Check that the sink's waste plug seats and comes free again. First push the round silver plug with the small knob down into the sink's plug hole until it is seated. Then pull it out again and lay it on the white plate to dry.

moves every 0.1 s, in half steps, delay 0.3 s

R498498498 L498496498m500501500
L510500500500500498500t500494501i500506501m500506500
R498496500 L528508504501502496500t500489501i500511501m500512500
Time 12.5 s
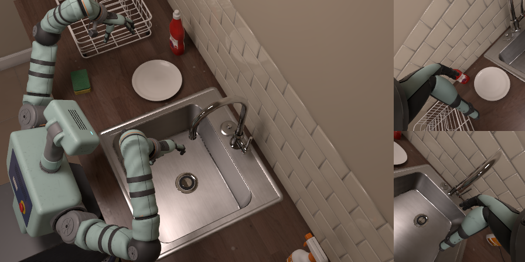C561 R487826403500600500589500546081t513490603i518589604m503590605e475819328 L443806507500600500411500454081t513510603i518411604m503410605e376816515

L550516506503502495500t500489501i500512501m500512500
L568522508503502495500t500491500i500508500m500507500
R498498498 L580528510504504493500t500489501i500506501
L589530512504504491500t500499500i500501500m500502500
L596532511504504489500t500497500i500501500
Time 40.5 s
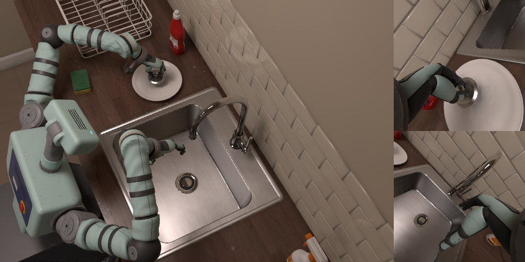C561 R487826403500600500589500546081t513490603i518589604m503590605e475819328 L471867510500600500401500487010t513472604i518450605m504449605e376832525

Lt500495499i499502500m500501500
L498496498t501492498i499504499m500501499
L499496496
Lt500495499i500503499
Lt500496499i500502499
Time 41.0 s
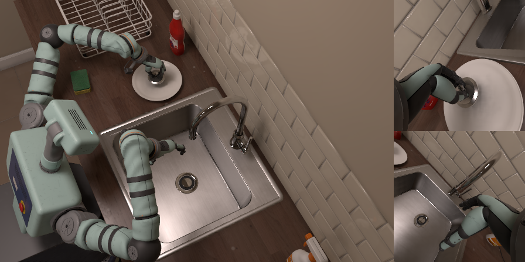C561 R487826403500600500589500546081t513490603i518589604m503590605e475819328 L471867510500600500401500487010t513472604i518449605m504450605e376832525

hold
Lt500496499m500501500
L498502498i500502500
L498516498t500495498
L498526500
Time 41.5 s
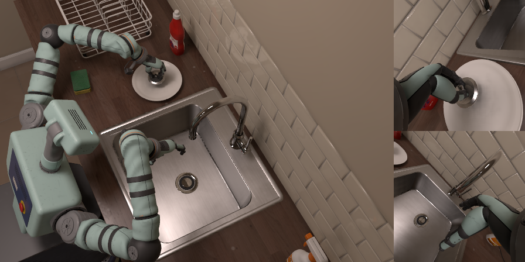C561 R487826403500600500589500546081t513490603i518589604m503590605e475819328 L471867510500600500401500487010t513472604i518450605m503449605e376831525

L498526500t500496499m500501500
L498520498
L496512497
L496504497
L498500500t500497499
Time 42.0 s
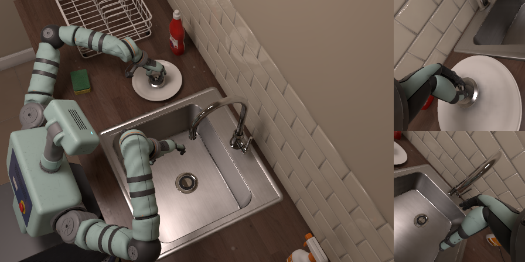C561 R487826403500600500589500546081t513490603i518589604m503590605e475819328 L471873510500600500401500487010t513472604i518450605m503449605e376833525

Li500501499
Lt500498499m500500501
L498496498t500498500
L498498498t500496499m500501500
L498500498t500494498i499503499
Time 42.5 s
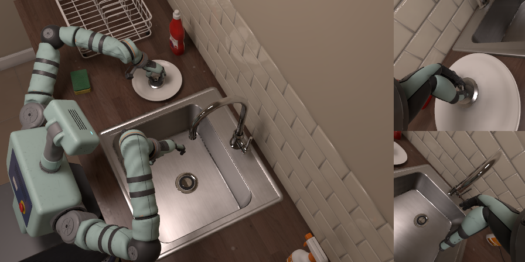C561 R487826403500600500589500546081t513490603i518589604m503590605e475819328 L471875510500600500401500487010t513472604i518450605m503449605e376834526

L498502498t500494498
Lt500495499
Lt501494499
L498500500t501493498i500504499m500502499
hold
Lt500497499i500502500m500501500
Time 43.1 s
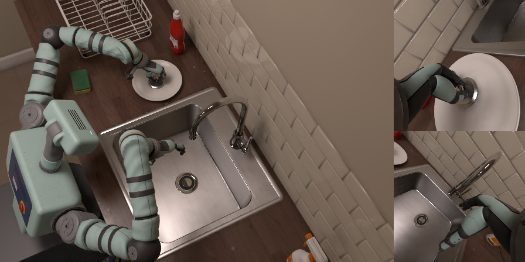C561 R487826403500600500589500546081t513490603i518589604m503590605e475819328 L471875510500600500401500487010t513472604i517449605m503449605e376834526

L498496500t500501500i499500500m500501500
Li500499500m500499500
L498494498t500502500i500498500m500498500
Lt500503500i500497500m500497500
L498492498t500503500i500496500m500496500
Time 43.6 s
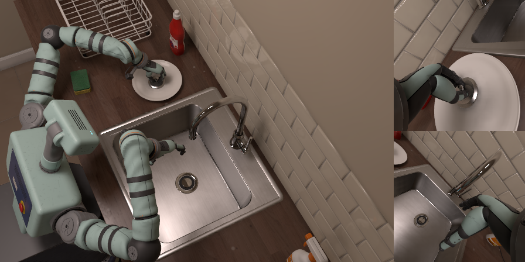C561 R487826403500600500589500546081t513490603i518589604m503590605e475819328 L471875510500600500401500487010t513472604i517450605m503449605e376834526

L498490500t500509500i500489500m500489500
L498488500t500513500i500482500m501484500
L498478500i500482500m501483500e506488493
L498466498i500486499m501487499
L493450496i500492499
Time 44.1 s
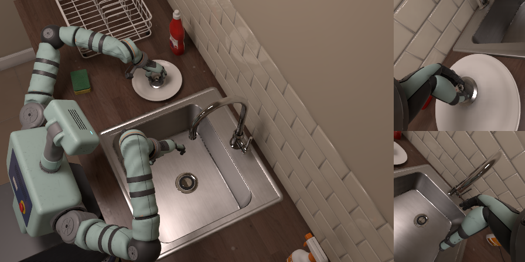C561 R487826403500600500589500546081t513490603i518589604m503590605e475819328 L471874510500600500401500487020t513476604i517444605m503444605e376834526

L478432496i500497500
L460422494i500506501m500505501
L444422493i500509501m500507501
L440432492
L450448494
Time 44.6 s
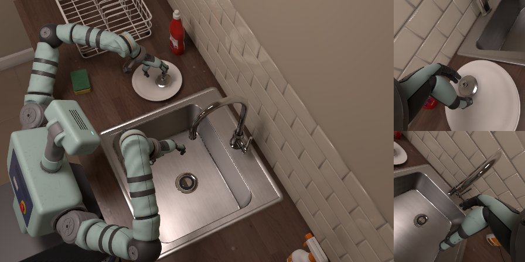C561 R487826403500600500589500546081t513490603i518589604m503590605e475820328 L469863509500600500401500487050t513487604i518424604m504426604e374830524

L468466496
L486484497
hold
hold
hold
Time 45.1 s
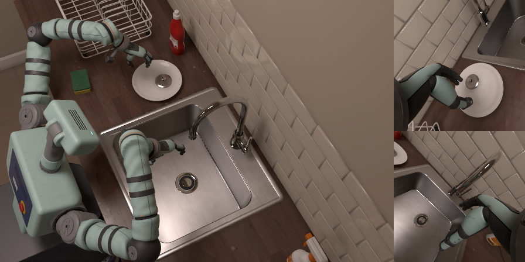C561 R487826403500600500589500546081t513490603i518589604m503590605e475820328 L457847508501600500401501487042t513488604i518433605m504433605e366828523

hold
hold
hold
hold
hold
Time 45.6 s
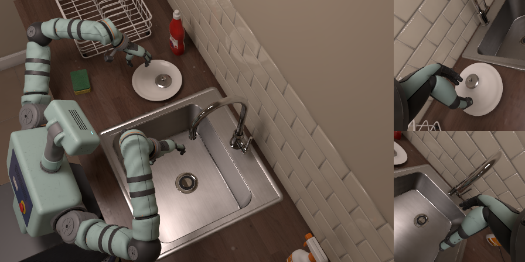C561 R487826403500600500589500546081t513490603i518589604m503590605e475820328 L456847508500600500401500487042t513488604i518433605m504433605e365828523

hold
hold
hold
hold
hold
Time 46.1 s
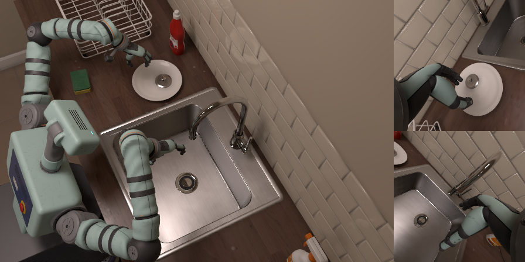C561 R487826403500600500589500546081t513490603i518589604m503590605e475820328 L456847508500600500401500487042t513488604i518433605m504433605e366828523

done
